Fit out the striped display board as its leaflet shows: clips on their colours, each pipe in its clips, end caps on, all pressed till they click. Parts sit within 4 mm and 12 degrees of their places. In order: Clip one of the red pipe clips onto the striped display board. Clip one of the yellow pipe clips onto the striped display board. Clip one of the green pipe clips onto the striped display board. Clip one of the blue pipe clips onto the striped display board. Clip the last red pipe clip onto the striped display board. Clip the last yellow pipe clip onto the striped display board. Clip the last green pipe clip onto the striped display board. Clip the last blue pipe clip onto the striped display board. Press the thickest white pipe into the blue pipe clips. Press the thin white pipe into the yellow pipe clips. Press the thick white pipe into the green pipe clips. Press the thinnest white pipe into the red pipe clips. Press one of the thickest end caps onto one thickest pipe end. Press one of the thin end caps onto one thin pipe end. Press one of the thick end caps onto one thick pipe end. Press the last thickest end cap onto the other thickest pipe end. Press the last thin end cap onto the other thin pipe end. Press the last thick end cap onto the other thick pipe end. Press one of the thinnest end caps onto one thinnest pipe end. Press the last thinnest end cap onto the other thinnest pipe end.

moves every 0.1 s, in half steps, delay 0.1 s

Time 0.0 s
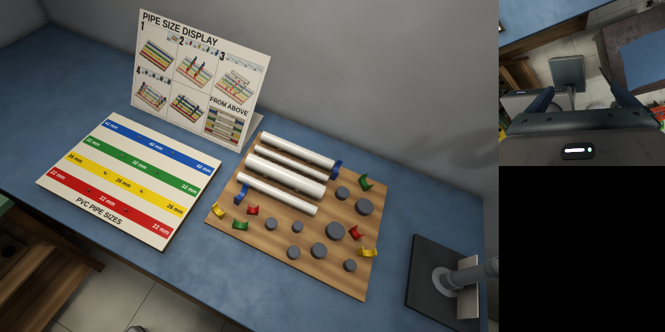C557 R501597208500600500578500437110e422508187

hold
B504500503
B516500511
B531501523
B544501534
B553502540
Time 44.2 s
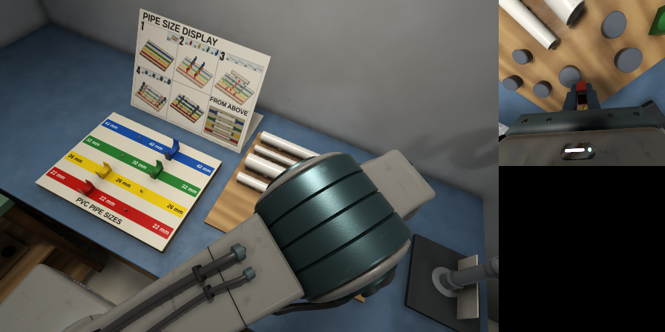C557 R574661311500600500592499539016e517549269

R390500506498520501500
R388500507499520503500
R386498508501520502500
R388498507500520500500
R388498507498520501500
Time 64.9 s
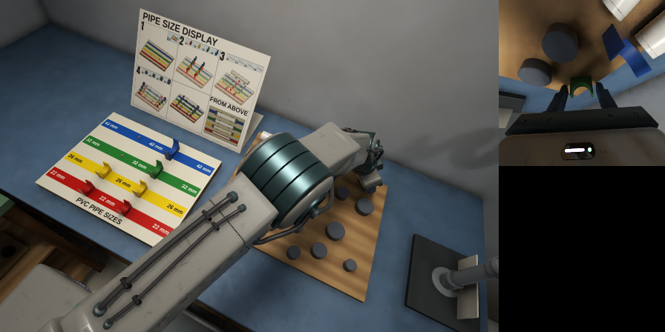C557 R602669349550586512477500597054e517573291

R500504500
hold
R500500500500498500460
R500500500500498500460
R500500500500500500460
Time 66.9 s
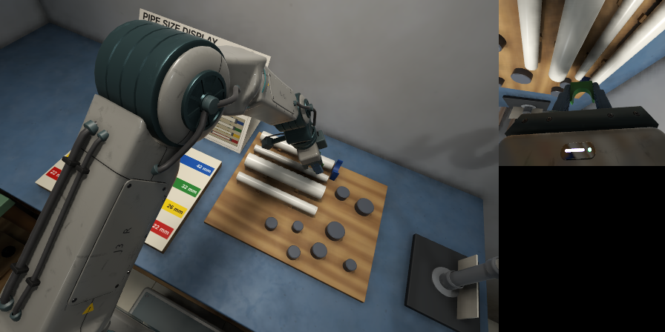C557 R557652352552585504493500600041e482545301

R387496510498514501500
R389498509500514500500
R388496507500512500500
R386498508498512501500
R386498508498512501500
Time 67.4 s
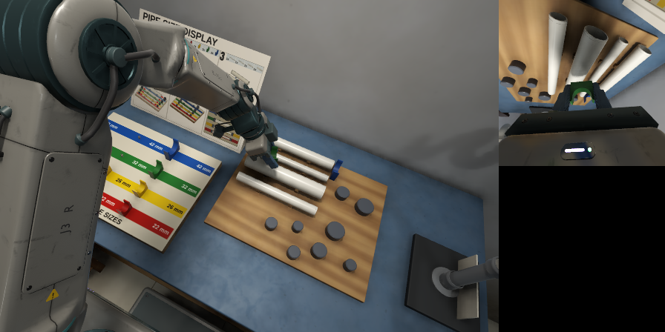C557 R524651354552585497506500600041e458539303

R388498507500512500500
R388496507500512500500
R386498508500512500500e437500500
R387498510500512500500e439504499
R386498508498514501500e445504499
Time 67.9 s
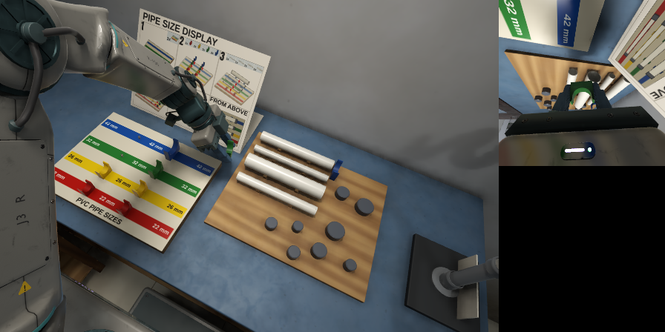C557 R493651356552585491517500598041e441538303

R388496507499514503500e452506498
R388498507501512502500
R386498508500512500500
R386498508500512500500
R388498507498512501500
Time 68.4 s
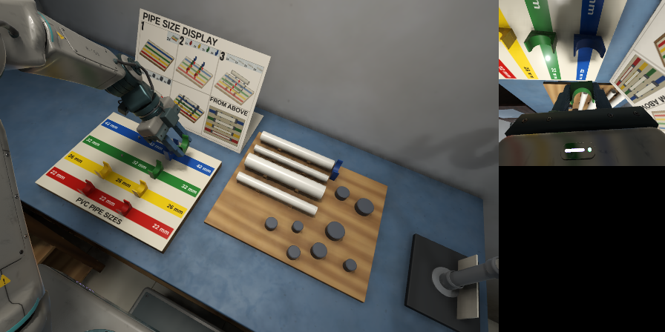C557 R463650358550585484529500596041e428541303

R388496507498512501500
R388498507500512500500
R388500507501512502500
R395508507500512500500
R418530506500510500500
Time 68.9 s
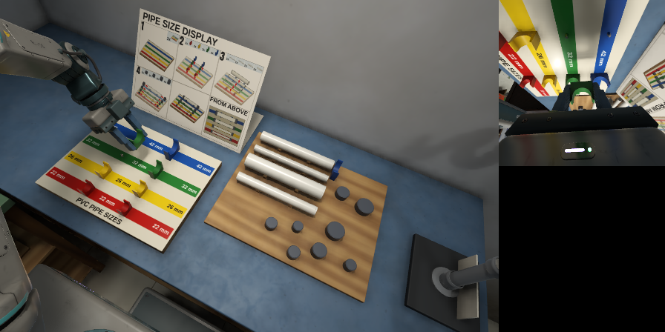C557 R433649360547585479540501592041e416547304

R443554504
R473556503501502502500
R492544501
R499522498
R502506499500500500500
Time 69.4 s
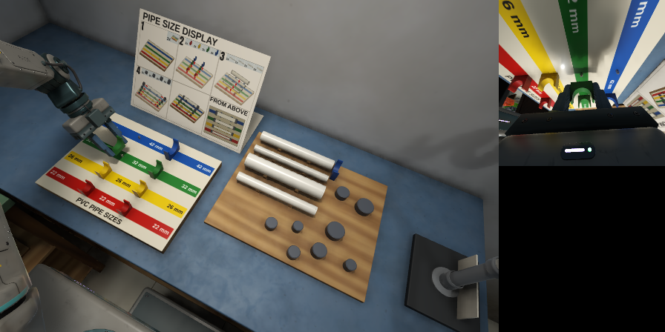C557 R422660361546585477543501590041e412555308

hold
hold
R500500500
hold
R500506500
R502516499
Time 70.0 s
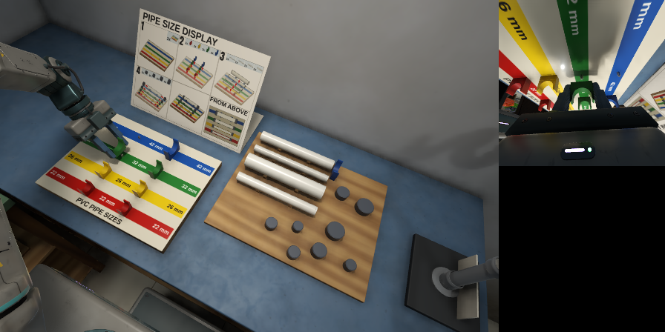C557 R422661361547585477543501590041e412556308

R502520499
R502516499
R500512500
R500514500e493510503
R500518500e491512504
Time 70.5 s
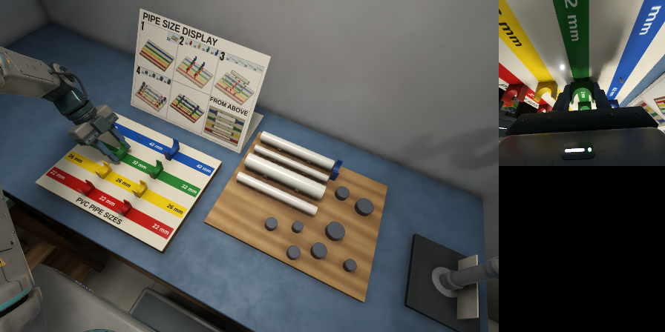C557 R423666361546585477543501590041e411559310

R500520500
R500520500
R500520500
R500514500
R500502500
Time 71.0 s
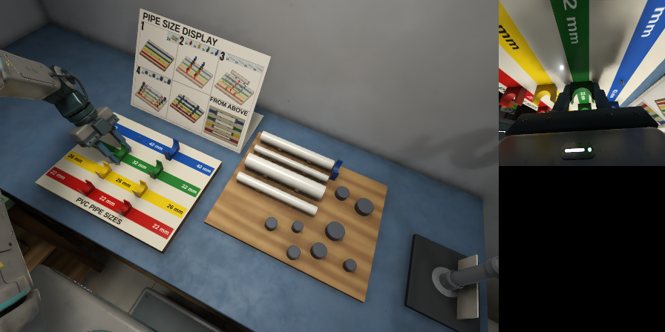C557 R423667361547585477543500590041e410559310

R500496500
hold
hold
R500500500500500500500
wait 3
R500500500500500500510
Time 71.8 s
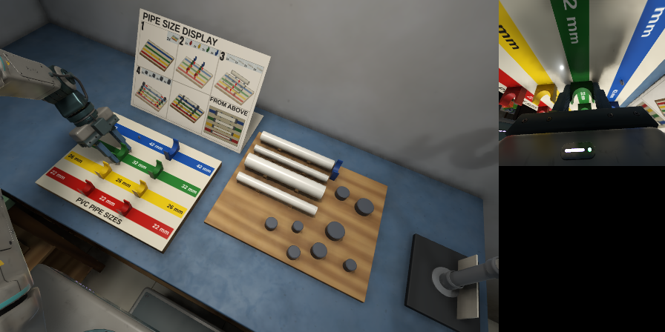C557 R423667361547585477543500590041e411559309

hold
hold
hold
R500490500
R500464500498500501500
R504436500
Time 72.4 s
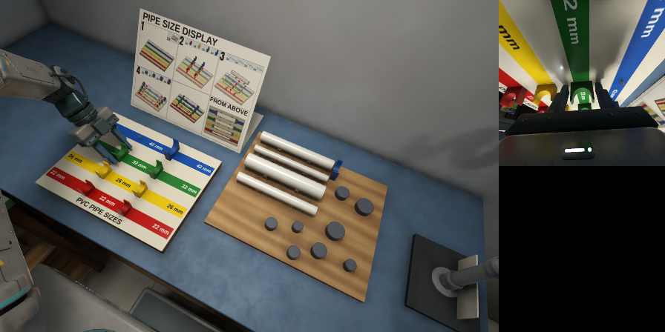C557 R423666361547585477543500590051e411559309

R517416499501500502500
R540420498
R573444498501502502500
R594474498502502504507
R608494499502500506500
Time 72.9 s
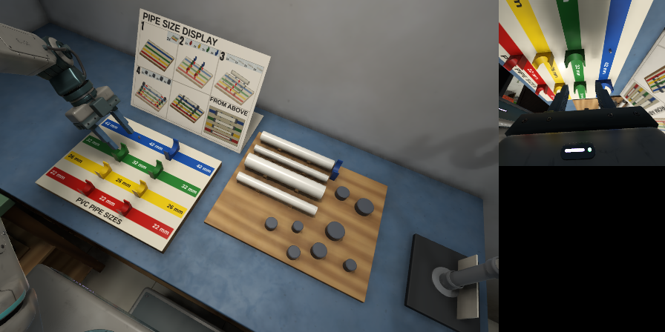C557 R434648361545586477544501590051e421544304

R611504497
R613506496502500504500
R613506496502500506500
R615504496e551492503
R613506496503500503500e548498506
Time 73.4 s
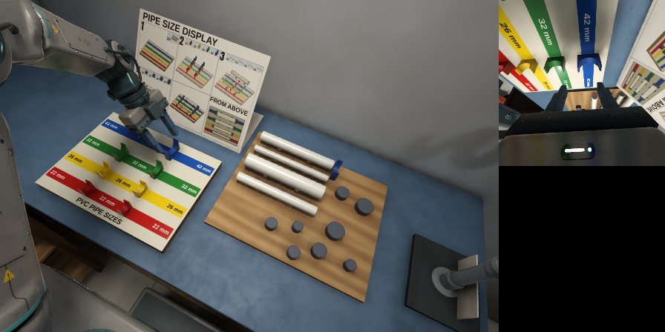C557 R464649360541589479544501590058e436541305

R611508497503500503500e554500506
R614506498502500506500e561502505
R613506496502500506500
R611506497503498503500
R611506497503498503500
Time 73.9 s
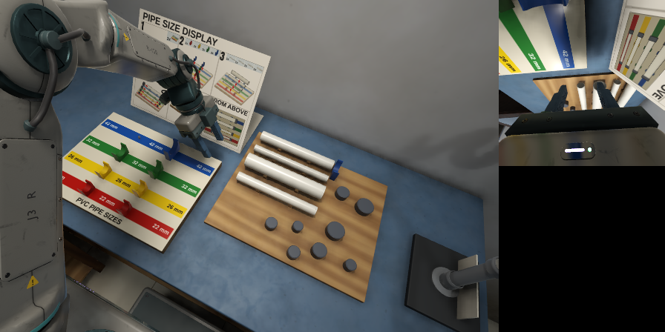C557 R491650360538591481544501590058e448541306

R613504496502500504500
R613504496502500506500
R611506497
R611506497503500503500
R611508497504500505500
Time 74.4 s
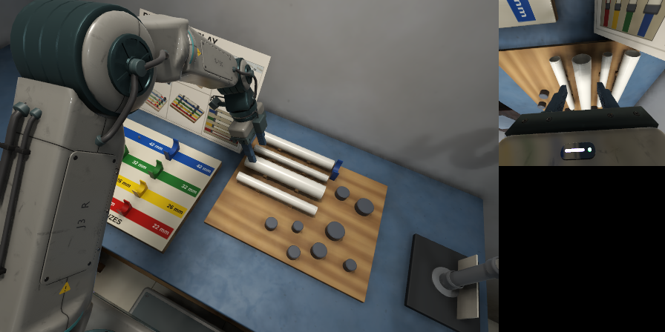C557 R525652359534592483543501590058e471547307

R613506496504500505500
R613506496503500503500
R611506497502500504500
R611506497502500504500
R611506497504500505500
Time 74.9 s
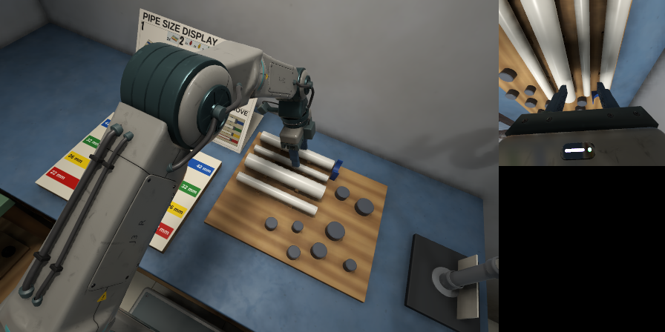C557 R555654358530594485543501590058e491560306

R607506497
R598506496503498503500
R577510498
R547518498501500502500
R520522501
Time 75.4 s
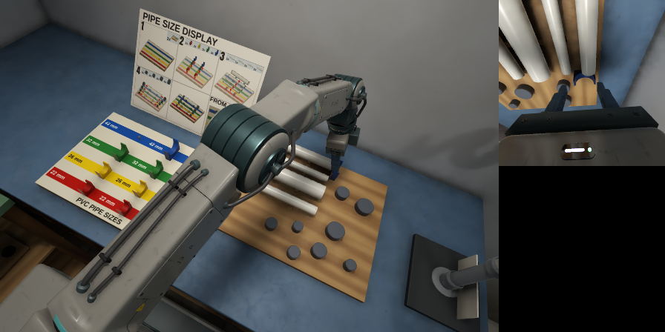C557 R580656358527595487543500590058e507578303

hold
hold
hold
hold
R502518499
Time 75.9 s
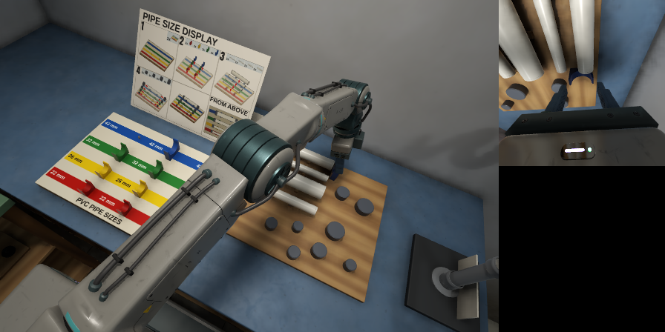C557 R581658358526596487543501590058e508580303

R501536497
R502548499
R500548500
R500540500502498499500
R500528500
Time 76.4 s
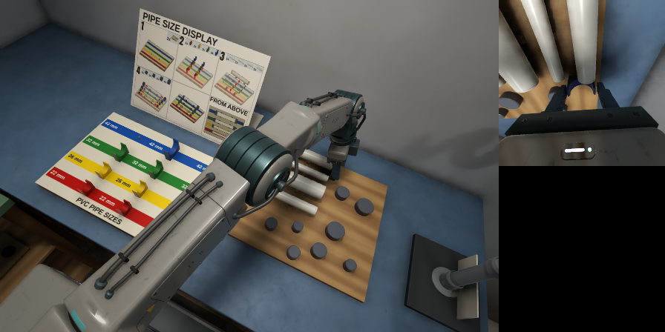C557 R582669357526596487543501590058e509586304

R500514500500500500500
hold
hold
R500498500500500500460
R500498500500500500460
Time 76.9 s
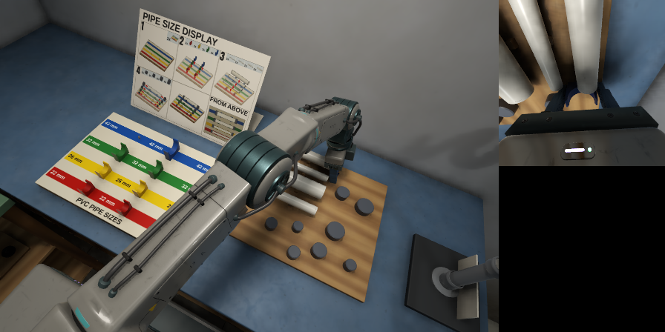C557 R582671358527596487542500591058e509587304

R500500500500500500460
R500500500500500500490
R500496500500500500490
R500476500500500500490
R496450500
R479428496
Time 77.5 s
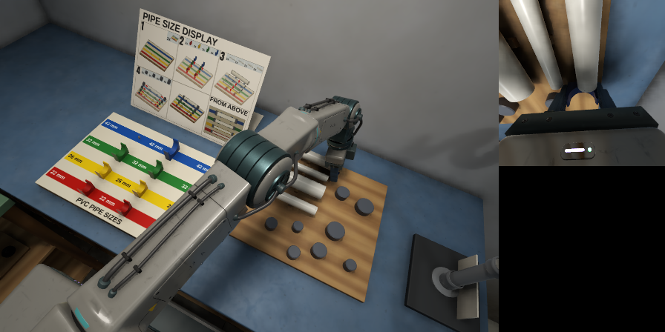C557 R582668358527596487542500591051e508584304

R456422492
R426442489e445392497
R403470486e431400500
R392488484
R390494485
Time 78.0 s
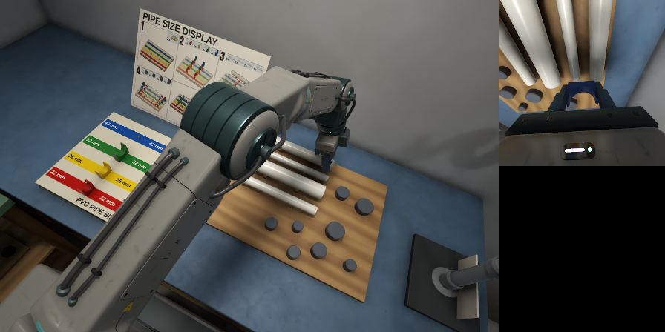C557 R564654355527595488542500591051e494557303

R390496485
R389498488
R388498490
R389496494
R389496498
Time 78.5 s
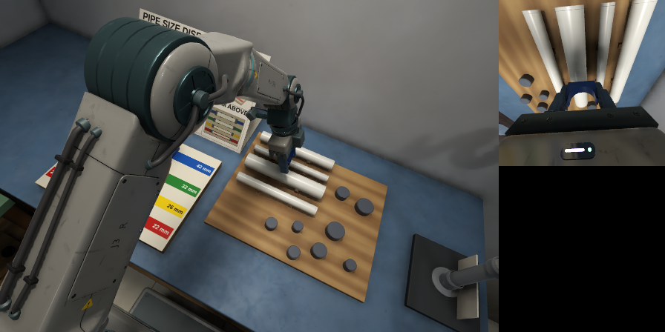C557 R537653352527595487542500591051e479545302

R389498503
R387498510
R389496515500502500500
R389496520
R391496524e440496506
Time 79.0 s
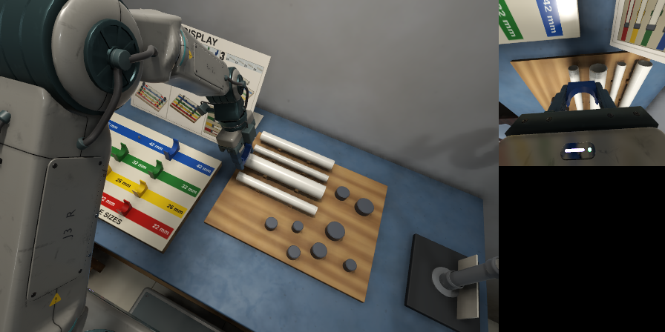C557 R504652353527595487543500590051e460537301

R390498528e443500508
R392498532e448506511
R396496537e451510512
R395496539e452514514
R395496539499500503500e452518515
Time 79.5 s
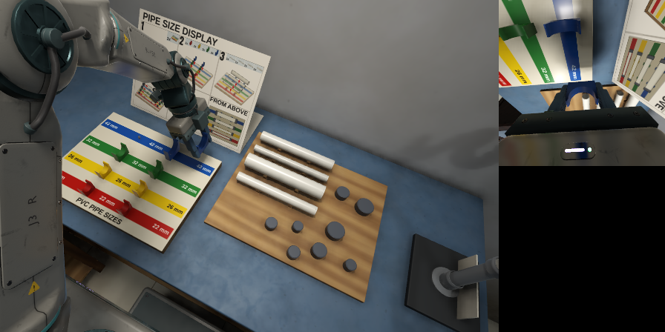C557 R475651362527595487543500590051e445539304

R395498539
R396498541
R395498539
R397500538
R402508536
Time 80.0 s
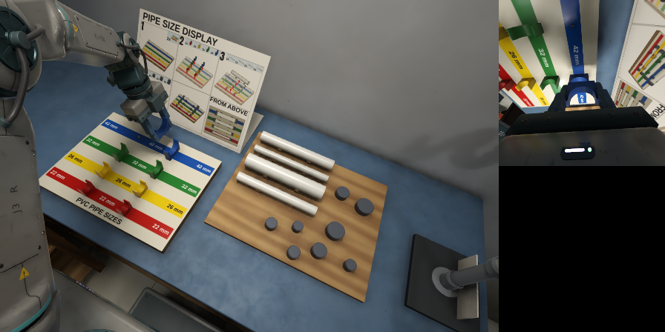C557 R446650372526596486543501590051e433546308

R423530530
R449552519
R474554511
R491542504
R499524498
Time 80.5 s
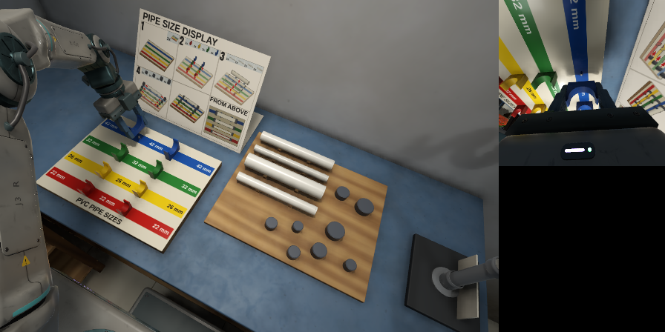C557 R431660378526596486543502590051e427556314

hold
hold
hold
hold
R499506503
R497512503
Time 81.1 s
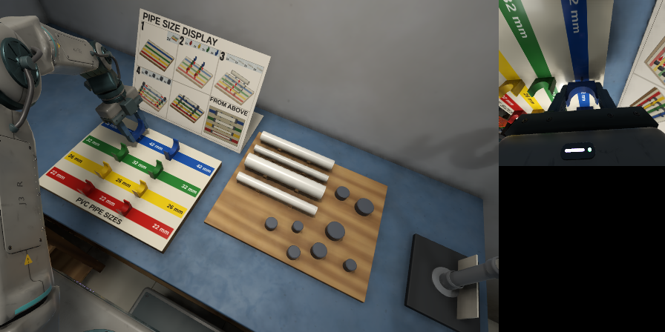C557 R431663378526596486543501590051e427557314

R498514501
R500512500502500499500
R499514498
R500518500
R500520500
